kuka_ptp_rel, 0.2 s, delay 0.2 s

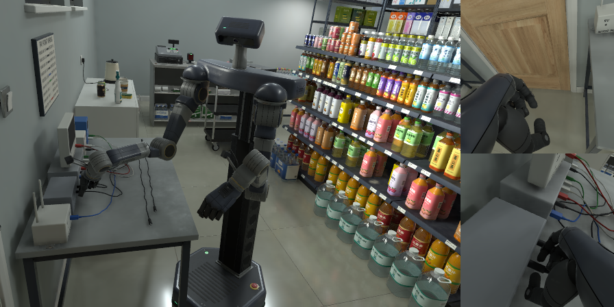R joints -7 44 6 47 -45 -94 127, 595 -309 32, 32 -16 -94, -49 -87 -1, 10, tips 18 29 106, 18 64 107, 7 44 70, -10 41 62, -21 39 56. L joints 32 16 -2 113 34 -100 -8, 440 270 154, -1 -34 -94, -100 0 1, 9, tips 18 -30 106, 18 -64 108, 6 -44 74, -10 -40 66, -21 -40 59. Torso joints 613. Base. Camera 1132 900 752, -72 -59 -37, -66 74 10

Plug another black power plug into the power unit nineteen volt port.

R: PTP_REL {A1 -0.77, A2 -1.11, A3 -0.13, A4 4.65, A5 -0.10, A6 -3.03, A7 -1.92}
R: GRIP(10.6)
L: PTP_REL {A1 0.01, A2 0.02, A3 0.01, A4 -0.05, A5 0.01, A6 0.01, A7 -0.02}
L: GRIP(9.1)
